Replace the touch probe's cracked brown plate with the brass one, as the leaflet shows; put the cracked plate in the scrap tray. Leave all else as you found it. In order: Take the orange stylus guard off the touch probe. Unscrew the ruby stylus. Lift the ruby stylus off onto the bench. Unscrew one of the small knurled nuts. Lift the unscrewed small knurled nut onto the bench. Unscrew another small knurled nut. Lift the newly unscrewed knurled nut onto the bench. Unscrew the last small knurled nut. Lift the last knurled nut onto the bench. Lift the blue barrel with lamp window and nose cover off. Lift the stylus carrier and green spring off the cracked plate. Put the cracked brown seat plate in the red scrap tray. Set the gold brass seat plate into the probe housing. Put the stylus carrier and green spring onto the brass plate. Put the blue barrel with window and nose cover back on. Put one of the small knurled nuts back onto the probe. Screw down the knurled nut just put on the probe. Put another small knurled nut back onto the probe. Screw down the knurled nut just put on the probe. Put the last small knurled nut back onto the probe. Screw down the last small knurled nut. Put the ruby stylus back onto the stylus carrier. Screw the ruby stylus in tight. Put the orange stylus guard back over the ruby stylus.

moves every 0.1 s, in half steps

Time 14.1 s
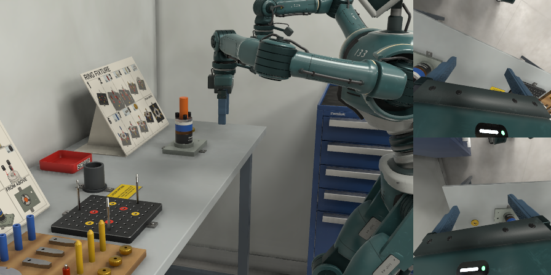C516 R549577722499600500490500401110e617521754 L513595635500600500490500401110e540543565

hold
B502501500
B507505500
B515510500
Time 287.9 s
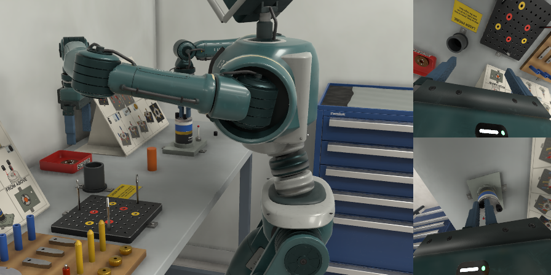C516 R484609694500600500409500542012e556554713 L421595586500600500490500400110e448543516

R500500500500614503500
R500500500500614503500e503506500
R500500500501612501500
R500500500500612500500
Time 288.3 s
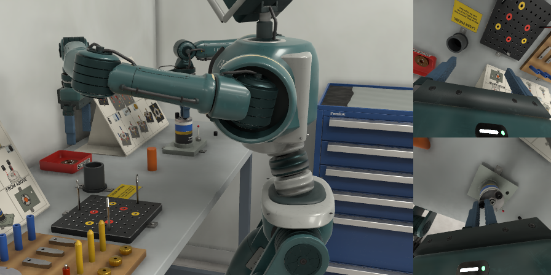C516 R484609694499600500469500595012e556555713 L421595586500600500490500400110e448543516

R500500500500614500500
R500500500501614501500
R500500500501614501500
R500500500501614501500
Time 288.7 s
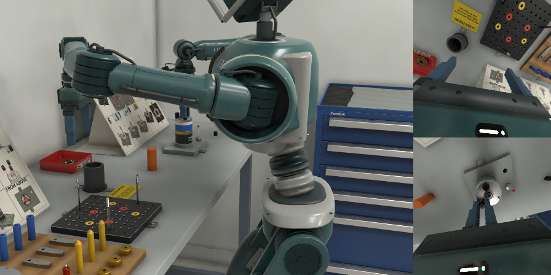C516 R484609694499600500550501587012e556554712 L421595586500600500490500400110e448543516

R500500500500614500500e501506501
R500500500500614500500
R500500500501612501500
R500500500501612501500
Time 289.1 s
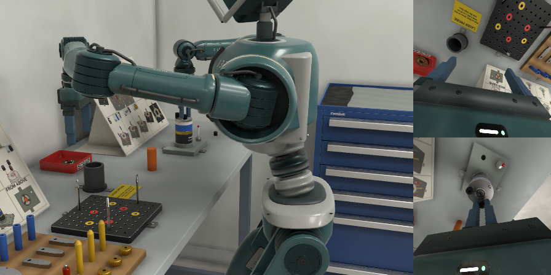C516 R484609694499600500598501522012e556554713 L421595586500600500490500400110e448543516

R500500500501612501500
R500500500499614501500
R500500500500614503500
R500498500501606501510e497504500
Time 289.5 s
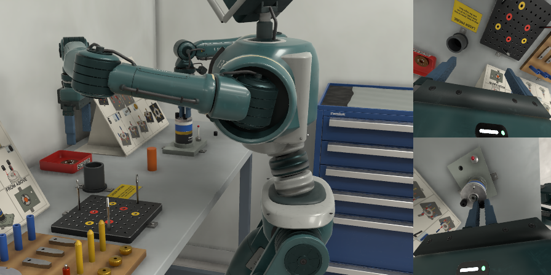C516 R484609694499600500582501443012e557553712 L421595586500600500490500400110e448543516

R500498500500568500500
hold
hold
R500500500500492500500
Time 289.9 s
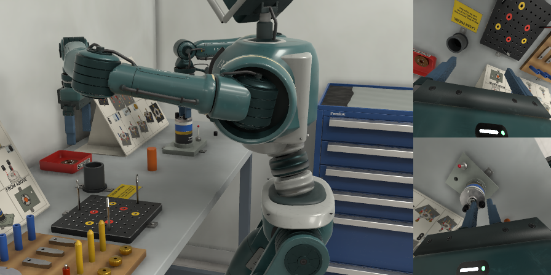C516 R484609694499600500562500421022e556554712 L421595586500600500490500400110e448543516

R500502500500454500500
R500500500500412500500
R500500500500392500500
R500500500500388500500
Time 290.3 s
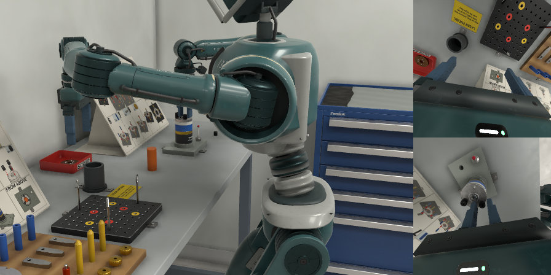C516 R484609694499600500593501463022e557553712 L421595586500600500490500400110e448543516

R500500500500386500500e497506500
R500500500500386500500
R500500500500386500500
R500500500501388499500
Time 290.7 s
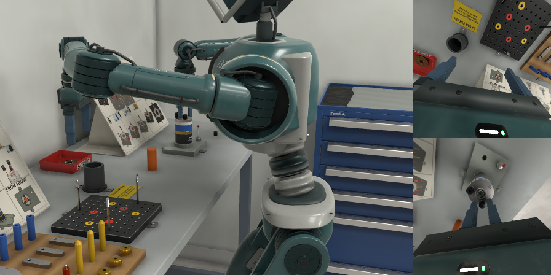C516 R484609694499600499590501543022e557554712 L421595586500600500490500400110e448543516

R500500500501388499500
R500500500500388500500e497506500
R500500500499386499500
R500500500500386500500
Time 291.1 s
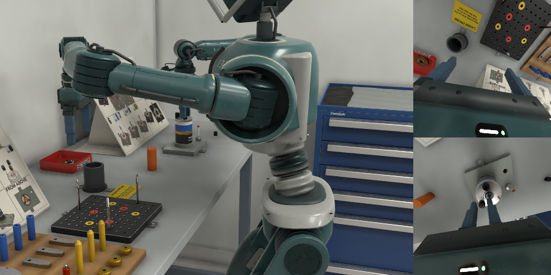C516 R484609694499600499529501596022e556554712 L421595586500600500490500400110e448543516

R500500500500386500500
R500500500500386500500
R500500500501388499500
R500500500501388499500e499506501
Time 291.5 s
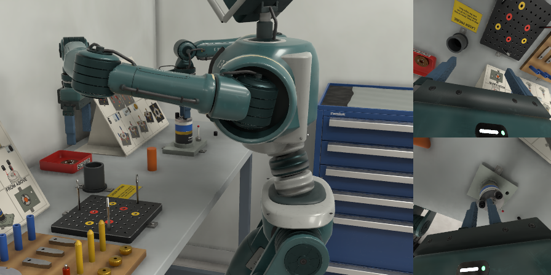C516 R484609694499600500450500586022e557554712 L421595586500600500490500400110e448543516

R500500500499386499500
R500500500499388499500
R500500500500388500500
R500500500500386500500
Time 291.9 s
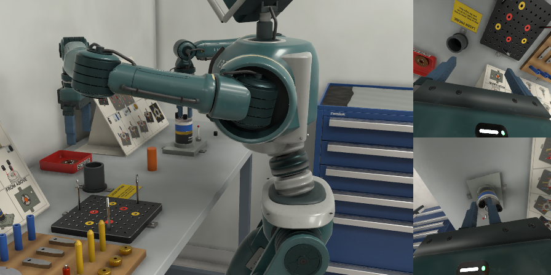C516 R484609694499600500402499521022e557554712 L421595586500600500490500400110e448543516

R500500500501386499500
R500500500501388499500e499506501
R500500500499388499500
R500500500499386499500
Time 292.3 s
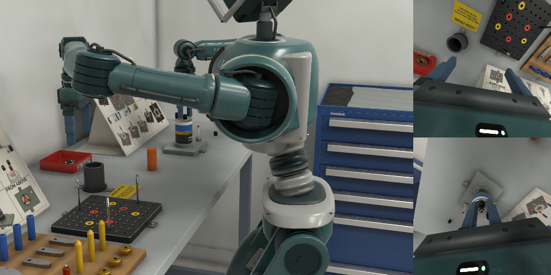C516 R484609694499600500418499442022e556554712 L421595586500600500490500400110e448543516

R500500500500388500500
R500500500500394500500
R500500500501432499500
hold
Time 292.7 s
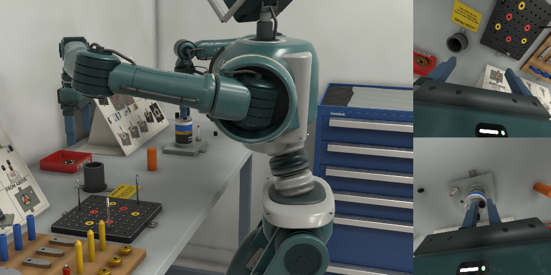C516 R484609694499600500474500403022e556554712 L421595586500600500490500400110e448543516

R500500500500496500500
hold
hold
R500500500500500500478
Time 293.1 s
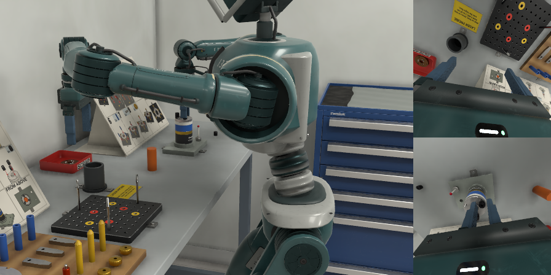C516 R484609694499600500476500403022e557554712 L421595586500600500490500400110e448543516

hold
hold
hold
R500500500500508500500
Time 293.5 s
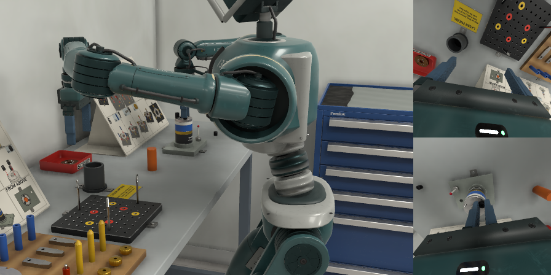C516 R484609694499600500476500403012e557554712 L421595586500600500490500400110e448543516

R500500500500546500500e501506501
R500500500500588500500
R500500500500610500500
R500500500500614500500
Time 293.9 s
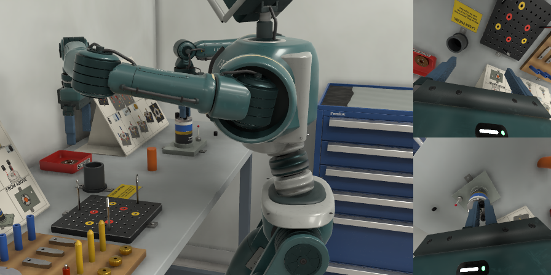C516 R484609694499600500430499428012e556554713 L421595586500600500490500400110e448543516

R500500500501612501500
R500500500501612501500e500502500
R500500500500614503500
R500500500500614503500
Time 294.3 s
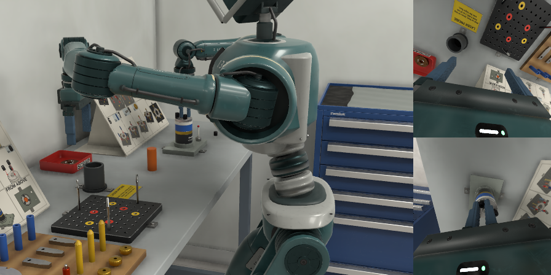C516 R484609694499600500400499503012e556554712 L421596586500600500490500400110e448543516

R500500500500612503500
R500500500500614500500e499502501
R500500500500614500500
R500500500501614501500
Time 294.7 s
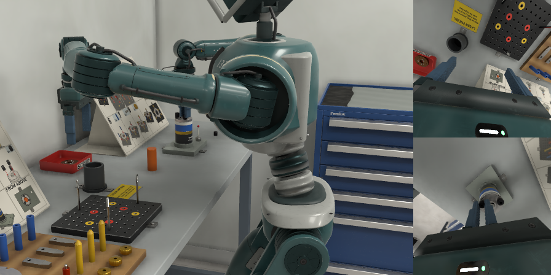C516 R484609694500600500435500576012e556554713 L421595586500600500490500400110e448543516

R500500500501614501500
R500500500501614501500e500502500
R500500500501614501500
R499500501501612501500
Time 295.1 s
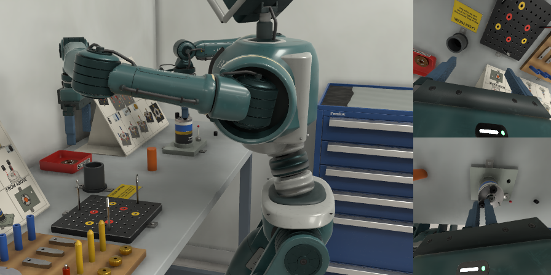C516 R484609694500600500512501599012e556554713 L421595586500600500490500400110e448543516

R499500501501612501500
R499500501501614501500e504504501
R499500501501616501500
R499500501501614501500
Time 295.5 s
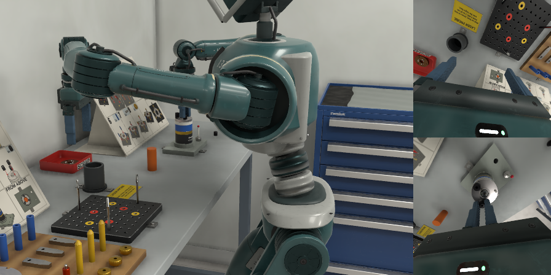C516 R484609694500600499581501558012e556554713 L421595586500600500490500400110e448543516

R499500501501612501500
R499500501501612501500
R500500500501614501500
R500500500501614501500e500504500
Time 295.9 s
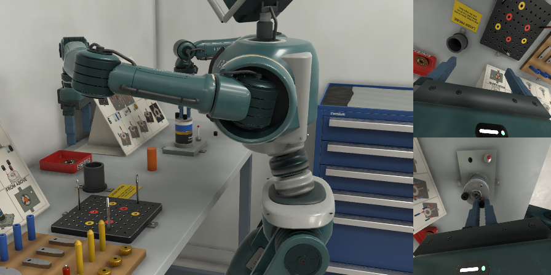C516 R484609694499600499598500479012e556553712 L421595586500600500490500400110e448543516

R500500500501614501500
R500500500501606501510
R500500500500568500500
hold
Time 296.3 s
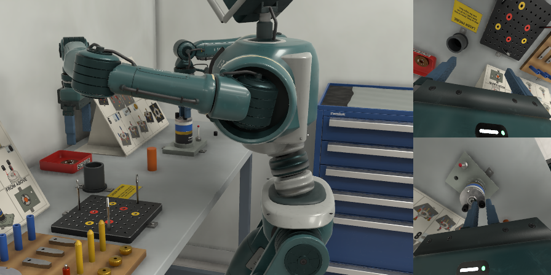C516 R484609694499600500562500421022e556554712 L421595586500600500490500400110e448543516

R500500500500504500500
R500500500501492501500
R500500500500454500500
R500500500500412500500
